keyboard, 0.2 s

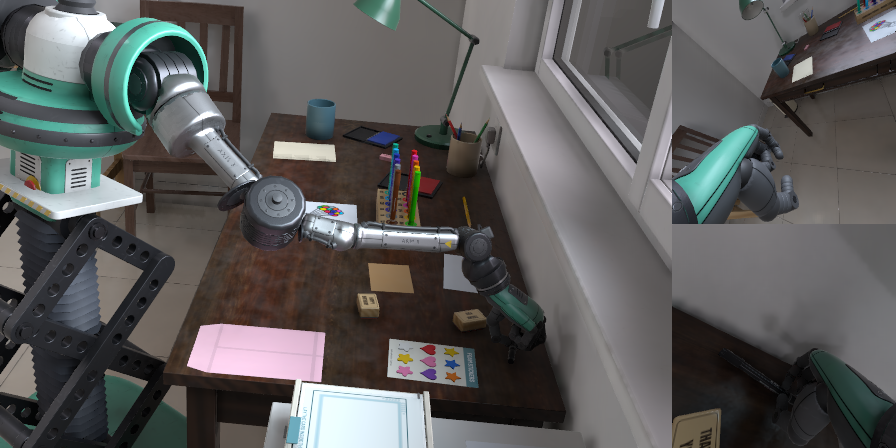R 371 766 1100, 0 100 0, 97 0 -26, 2, tips 18 34 107, 18 56 108, 7 45 63, -10 41 57, -22 42 51. L -610 584 1902, 0 100 -1, -85 0 -53, 14, tips 17 -27 107, 17 -67 108, 7 -43 74, -10 -40 66, -21 -39 60. Base. Camera 780, 3 44 90, 100 -8 0

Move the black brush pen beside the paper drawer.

R> a9 r23 w5 i1 q2 l1 x2 L> x1
